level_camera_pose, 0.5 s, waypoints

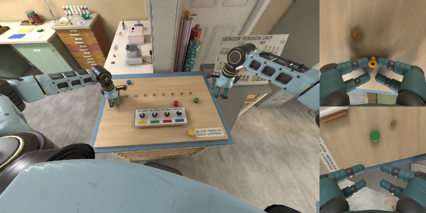R 301 445 375, 0 100 0, 18 0 98, 28, tips 19 -22 109, 19 22 109, -19 22 109, -19 -21 109. L -271 553 395, 0 100 0, 23 0 -97, 11, tips 19 14 109, 19 -14 109, -19 -13 108, -19 13 108. Base. Head 15 57. Camera 561, 0 84 55, 100 0 0
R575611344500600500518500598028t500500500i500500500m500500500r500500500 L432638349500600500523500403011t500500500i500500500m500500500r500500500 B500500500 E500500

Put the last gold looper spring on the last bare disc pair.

Rm500499500r500501500 L434635348500600500523500403000t500491494i500512493m500510495r500490495
